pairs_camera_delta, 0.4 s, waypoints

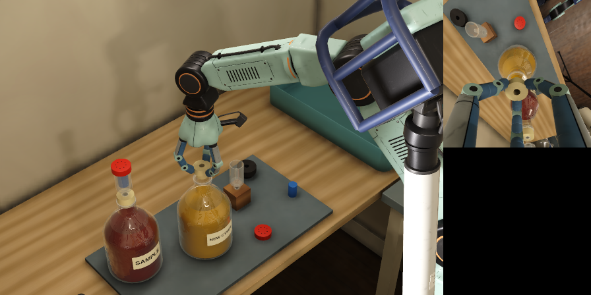R -43 42 1655, 2 76 65, -30 63 -72, 31, tips 0 -24 146, 19 11 145, -21 12 146. Camera 2145, -2 -76 -65

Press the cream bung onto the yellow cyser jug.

position x=+1 y=+12 z=+10 rotation rx=-0.1 ry=+0.1 rz=-0.1 grip=-15 thumb thumb_x=+0 thumb_y=+17 thumb_z=-8 index index_x=-20 index_y=-12 index_z=-11 middle middle_x=+23 middle_y=-13 middle_z=-13
